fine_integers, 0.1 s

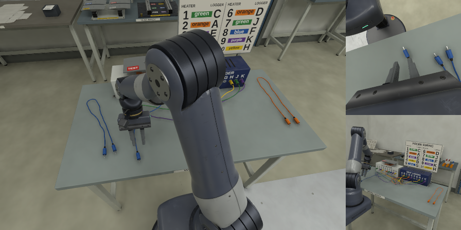R 373 233 72, -36 -1 -93, 0 100 -1, 25. Base. Head -9 50. Camera 17 161 648, 63 -11 -77, -15 -99 1
37334,23342,7235,-1,-27700,96,2547,0,0,0,-1514,8789

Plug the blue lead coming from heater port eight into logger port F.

35436,24288,6125,1861,-27660,377,2547,5,-1,-1,-1514,8786
